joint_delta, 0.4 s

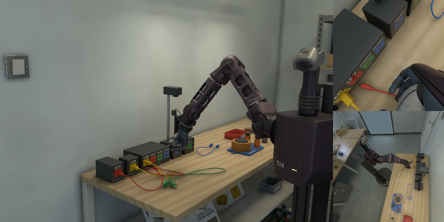R joints 4 135 -58 116 -72 17 -21, 301 -537 107, 77 2 -64, -57 -44 -70, 18, tips 14 17 91, 14 59 92, 5 37 63, -8 34 55, -17 33 50. Torso joints 571. Base. Camera 932 765 574, -42 -89 -20, -90 43 1

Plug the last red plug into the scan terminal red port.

R311530616493277560734496t500503500i500496500m500500499r500500500l500500500 B500500500
